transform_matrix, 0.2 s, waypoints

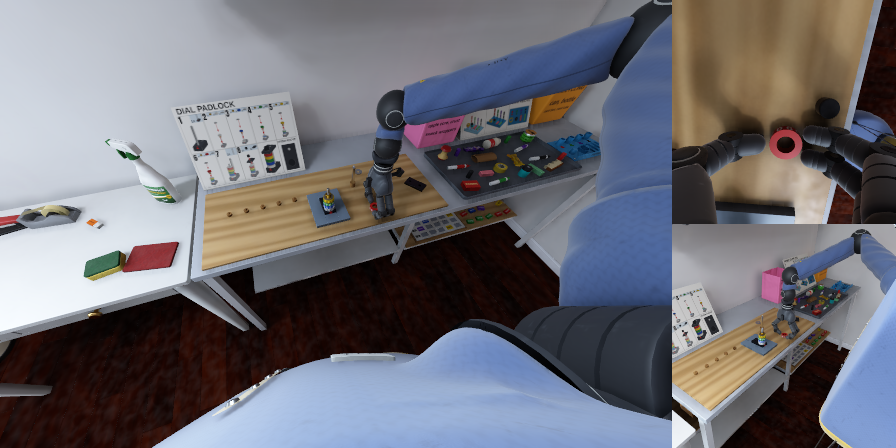R 644 -278 12, 0 1 -100, -99 -13 0, 41, tips 0 -33 159, 15 31 160, -15 31 160. Base. Camera 129 -22 638, 60 -13 -79, -21 -98 0
matrix: 0.133 -0.991 -0.003 0.644 -0.991 -0.133 0.009 -0.278 -0.009 0.002 -1.000 0.012; gripper: 0.041; thumb: 0.000 -0.033 0.159; index: 0.015 0.031 0.160; middle: -0.015 0.031 0.160
base: 0.000 0.000 0.000

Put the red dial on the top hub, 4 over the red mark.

matrix: 0.133 -0.991 -0.002 0.645 -0.991 -0.133 0.009 -0.278 -0.009 0.000 -1.000 0.011; gripper: 0.035; thumb: 0.000 -0.027 0.159; index: 0.015 0.027 0.160; middle: -0.015 0.027 0.160
